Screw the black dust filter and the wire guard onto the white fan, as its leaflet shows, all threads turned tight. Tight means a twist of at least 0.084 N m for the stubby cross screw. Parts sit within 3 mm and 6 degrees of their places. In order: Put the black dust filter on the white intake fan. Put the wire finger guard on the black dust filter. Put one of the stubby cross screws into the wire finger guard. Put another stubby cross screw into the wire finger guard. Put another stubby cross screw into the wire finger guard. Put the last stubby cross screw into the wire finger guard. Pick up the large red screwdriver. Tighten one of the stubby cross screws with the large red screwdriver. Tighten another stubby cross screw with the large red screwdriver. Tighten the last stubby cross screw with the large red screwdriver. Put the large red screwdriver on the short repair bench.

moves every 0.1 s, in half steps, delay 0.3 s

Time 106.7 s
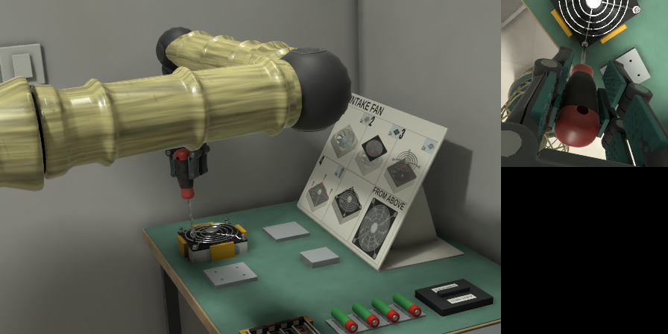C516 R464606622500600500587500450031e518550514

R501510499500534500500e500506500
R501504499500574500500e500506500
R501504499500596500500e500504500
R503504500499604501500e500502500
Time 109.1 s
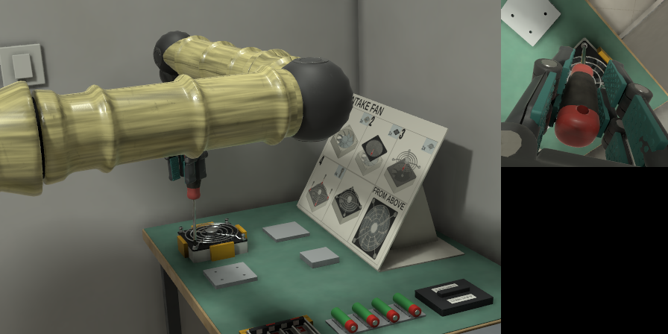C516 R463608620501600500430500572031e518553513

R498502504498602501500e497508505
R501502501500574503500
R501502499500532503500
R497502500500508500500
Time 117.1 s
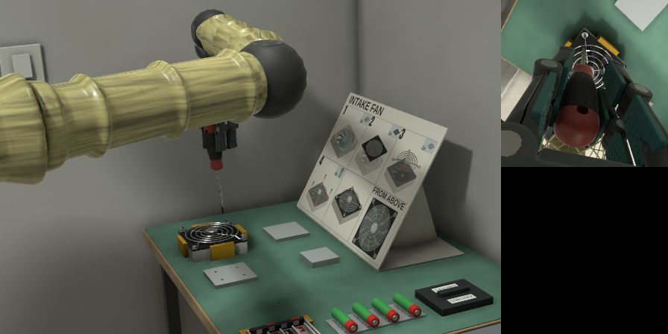C516 R479601654500600500573500432031e504549537

hold
hold
hold
R501504499500516500500
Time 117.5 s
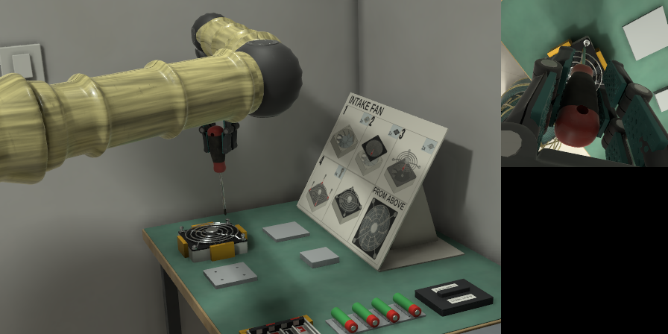C516 R479603656500600500592500460031e503549538

R506508500500538500500
R507506499500564500500
R503502497500586500500
R502500496500598500500
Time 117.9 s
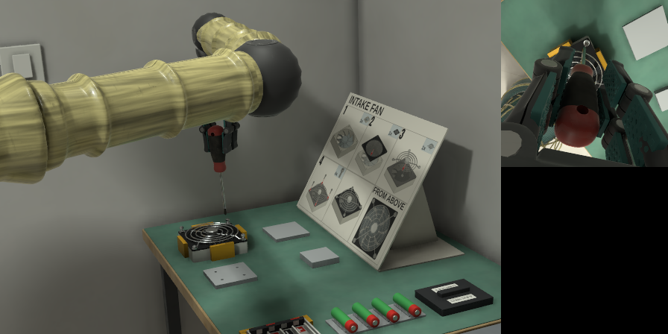C516 R480604656500600500590500456031e502549538

R503498497500592500500
R502500499500564500500e505536496
R500504497500534500500
R500514497500514500500
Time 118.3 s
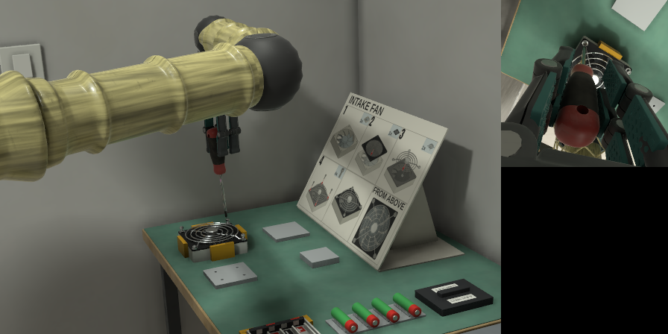C516 R480605656500600500557500418031e503546538

R503508500500510500500
R499508499500540500500e500510500
R500504497499576501500e500508500
R502504493500592503500e503508500
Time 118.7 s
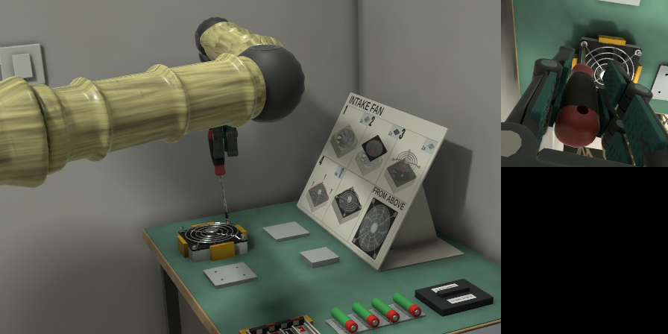C516 R481606655500600500519500402031e503551537

R502504493500594503500
R499504496499594501500e500508500
R495504497497596500500
R495504497497596500500e499506501
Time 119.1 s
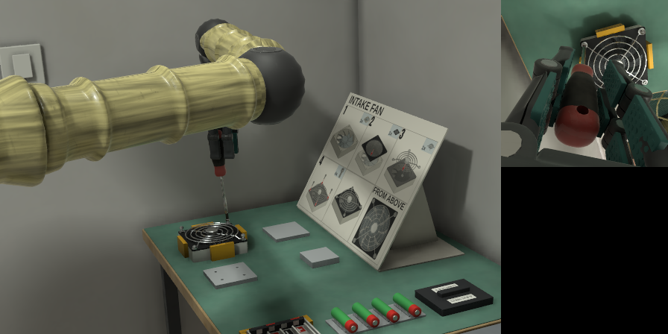C516 R481606655500600501473501404031e504552536

R496504496499596501500
R498504494500594503500e501506502
R497504500497596503500e497512500
R496502498497596503500
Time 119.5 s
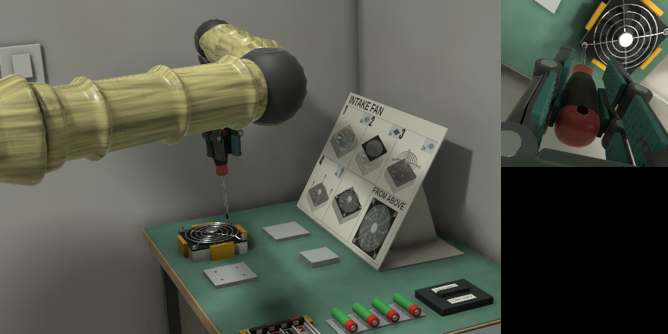C516 R481606654501600501416501445031e504552536

R493502498498594501500e498502504
R493502498499594501500e497510505
R496502501497596503500
R495502504497596503500e494508505
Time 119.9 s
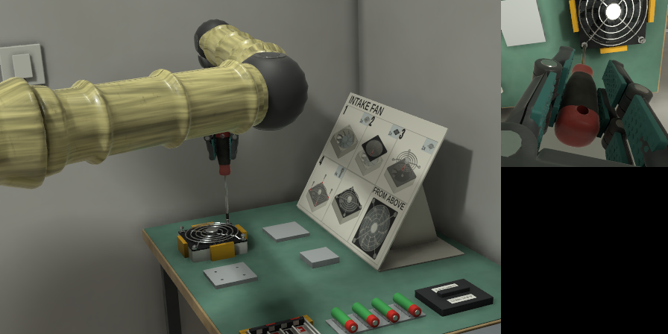C516 R480607653500600501401500514031e504553535

R494502502498596501500
R494502502499596501500e496510504
R499502501500594503500
R497502503499594501500e496510504
